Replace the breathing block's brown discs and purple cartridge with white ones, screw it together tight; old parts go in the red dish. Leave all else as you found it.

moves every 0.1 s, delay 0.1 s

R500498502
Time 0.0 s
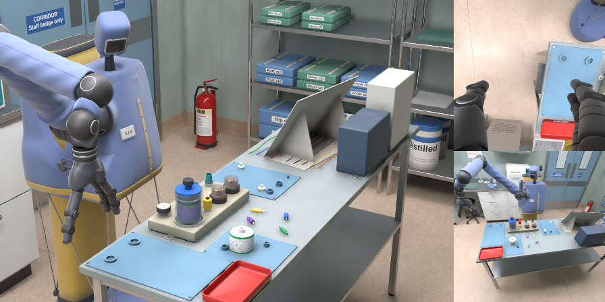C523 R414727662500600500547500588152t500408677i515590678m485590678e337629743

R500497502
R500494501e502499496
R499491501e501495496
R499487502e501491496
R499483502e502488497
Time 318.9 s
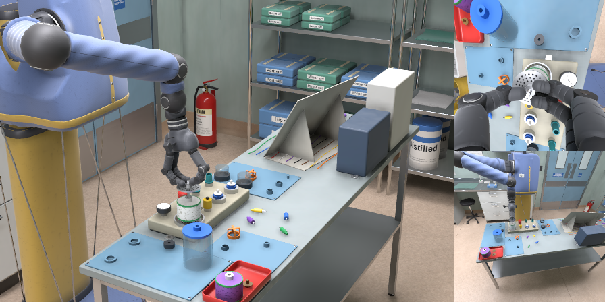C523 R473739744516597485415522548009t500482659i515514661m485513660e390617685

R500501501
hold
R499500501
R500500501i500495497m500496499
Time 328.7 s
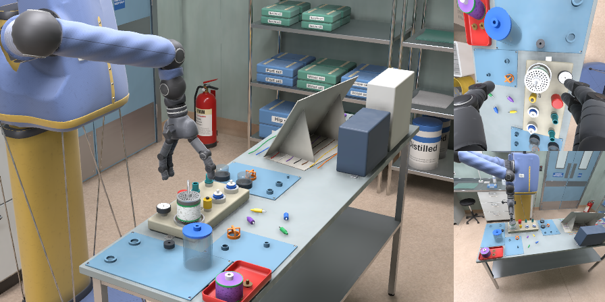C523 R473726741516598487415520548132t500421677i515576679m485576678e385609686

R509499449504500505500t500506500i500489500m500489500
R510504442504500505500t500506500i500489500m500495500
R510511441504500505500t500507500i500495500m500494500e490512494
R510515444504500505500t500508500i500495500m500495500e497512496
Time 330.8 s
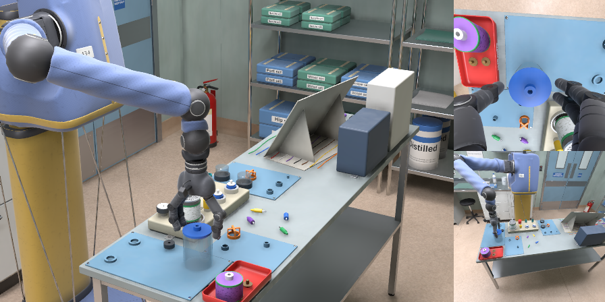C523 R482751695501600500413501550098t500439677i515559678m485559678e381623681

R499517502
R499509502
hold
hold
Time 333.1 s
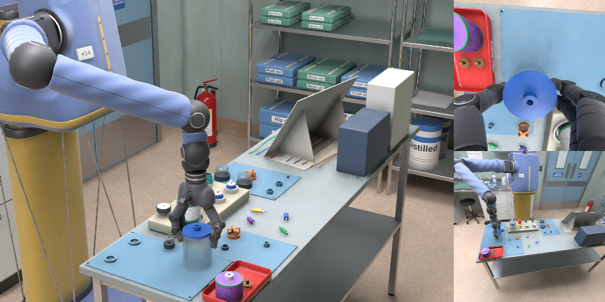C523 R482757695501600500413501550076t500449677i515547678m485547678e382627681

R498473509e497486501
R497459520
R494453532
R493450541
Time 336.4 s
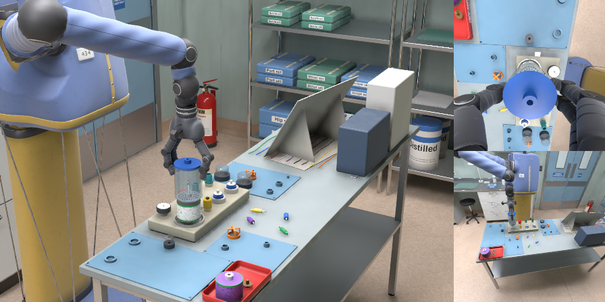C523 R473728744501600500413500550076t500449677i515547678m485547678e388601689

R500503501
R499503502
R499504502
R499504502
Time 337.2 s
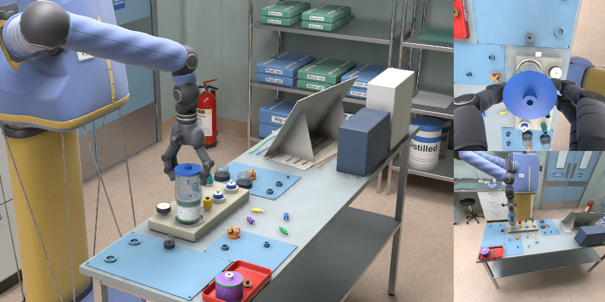C523 R473732744501600500413500550076t500449677i515547678m485547678e390604689

hold
R499507502
R500517502
R500523502e506514498
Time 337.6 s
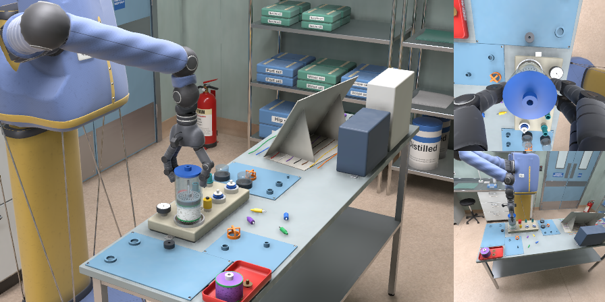C523 R473734744501600500413500550076t500449677i515547678m485547678e390605689

R500523501e508513500
R499522501
R499520502
R499514502
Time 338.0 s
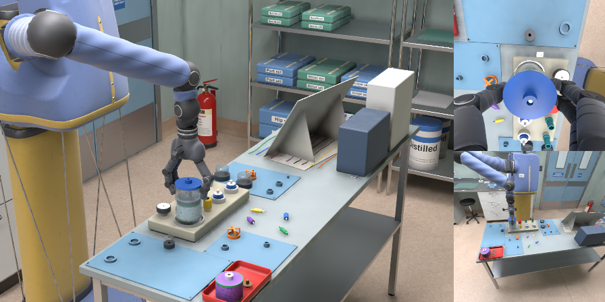C523 R473745744500600500413500550076t500449677i515547678m485547678e393610688

R499508502
R499502502
hold
hold
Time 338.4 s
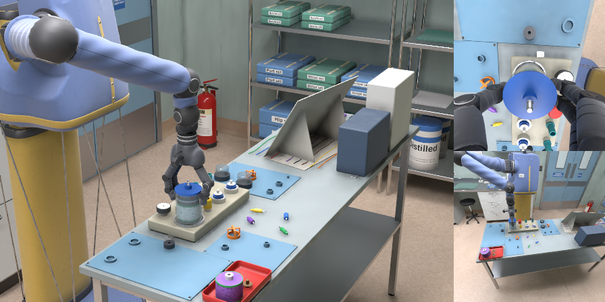C523 R473748744501600500413500550076t500449677i515547678m485547678e394613688

R500499501t500512499i500491499m500491499
Rt500504500i500497500m500497500
Rt500499500i500501500m500501500
Rt500498500i500502500m500502500
Rt500497500i500503500m500503500
Rt500496500i500504500m500504500
Rt500490500i500510500m500511500
Rt500493500
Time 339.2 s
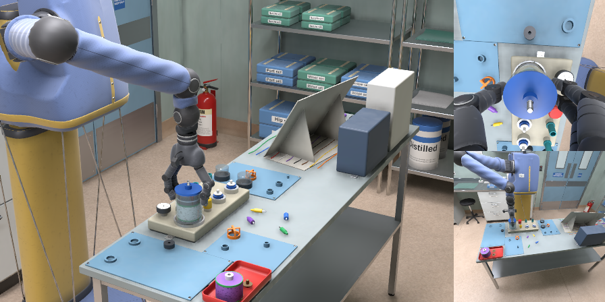C523 R473748744501600500413501550083t500445677i515551678m485550678e394613688

Rt500496500m500507500
hold
R499496502
R499487502
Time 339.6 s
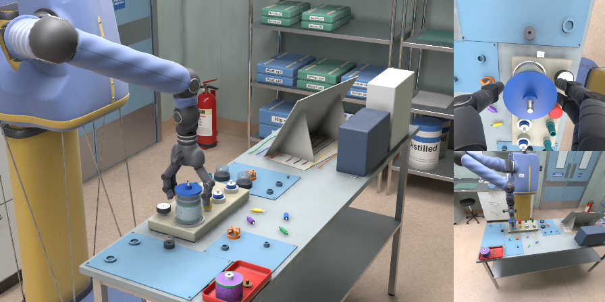C523 R473749744501600500413500550098t500439677i515559678m485559678e394613688

R500476502
R500470501e492483501
R500470501
R500479501
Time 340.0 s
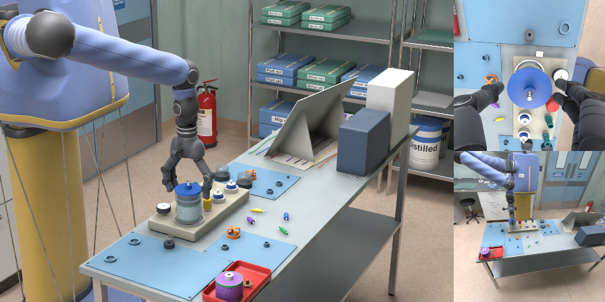C523 R473741744501600500413501550098t500439677i515559678m485559678e392609688

R500490501
R500497501
hold
hold
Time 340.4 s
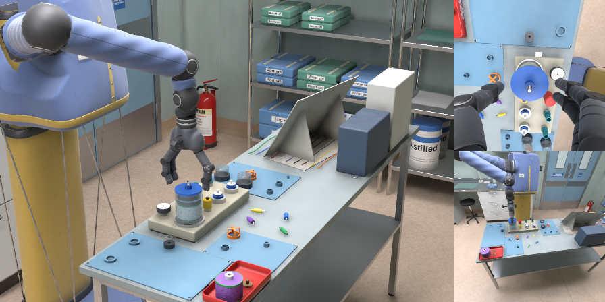C523 R473736744501600500413501550098t500439677i515559678m485559678e391606689

hold
hold
R499486501t500506500i500496500m500496500
R498474499500498500500t500514500i500488500m500489500
R494470490499493500500m500489500
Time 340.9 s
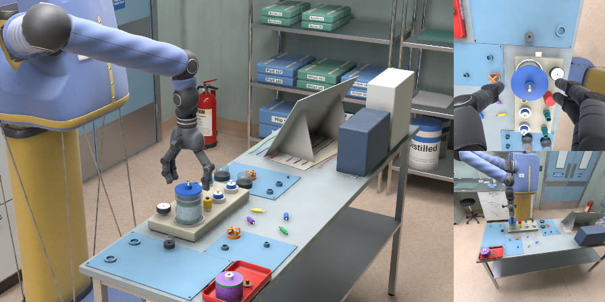C523 R473734744501600500413500550097t500440677i515559678m485559678e390605689

R488477478499486500500i500488500m500488500e473488495
R481489462500476500500t500511500i500488500m500488500e463495490
R476501452500469500500t500511500i500488500m500488500e458503487
R476514452499468500500t500512500i500488500m500488500e463510487
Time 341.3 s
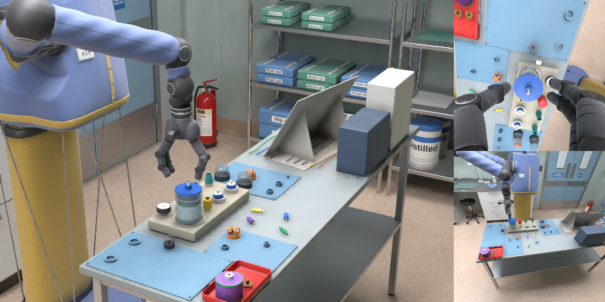C523 R468725735501600500405501532069t500453677i515545678m485545678e379600686

R480525460499471500500t500502500i500498500m500498500e473515489
R487540476499480500500t500507499i500494499m500494499e492522492
R494553491499491500500t500502500i500499500m500498500e506529493
R498561499t500508499i500494499m500494499e516535495
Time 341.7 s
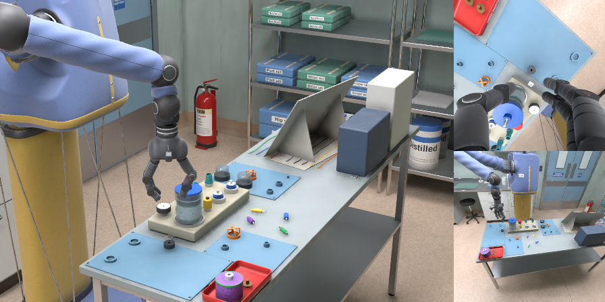C523 R460735717501600500400501493051t500463677i515536678m485537678e368605682

R499560502t500501500i500497500m500497500
R499550502t500504499i500497499m500497499e509542494
R499538502t500499500i500499500m500499500e499545492
R499521502e496537494
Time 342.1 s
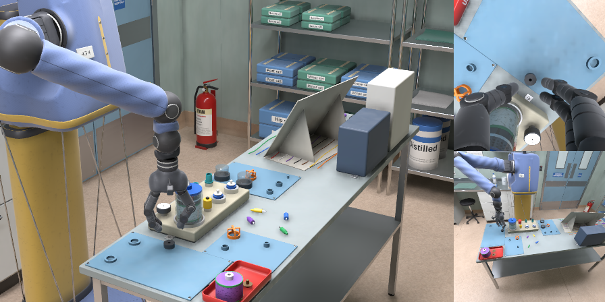C523 R460760717500600499400500491041t500468676i515532678m485532678e374619680

R499508502e494523496
Re496510498
hold
R500498502
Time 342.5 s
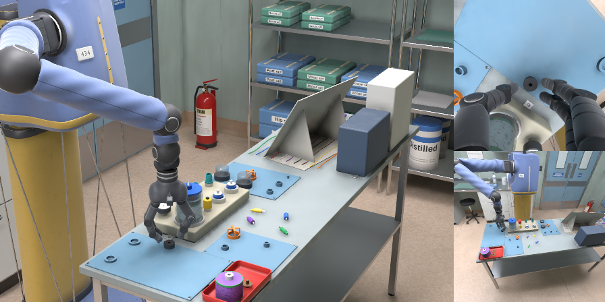C523 R460766717500600499400500491041t500468676i515531678m485531678e372629678

hold
hold
hold
R500505502
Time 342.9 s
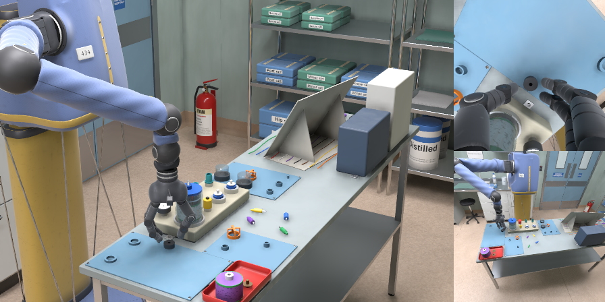C523 R460766717501600499400501491041t500467676i515531678m485531678e372629678

R500512502
R499516502
R499514501
R499507501
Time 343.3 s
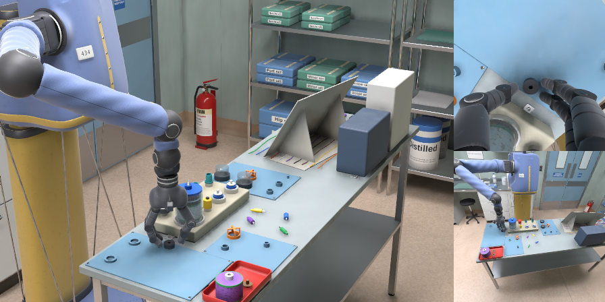C523 R460771717500600499400500491041t500467676i515531678m485531678e374632678

hold
hold
hold
Rt500503500i500497500m500497500
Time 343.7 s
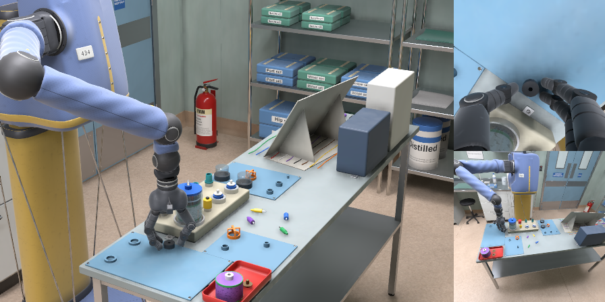C523 R460773717501600499400501491041t500467676i515531678m485531678e374633678

R500499501t500504500i500496500m500496500
Rm500496500
Rt500504500i500496500m500496500
Rt500504500i500496500m500496500
Rm500496500
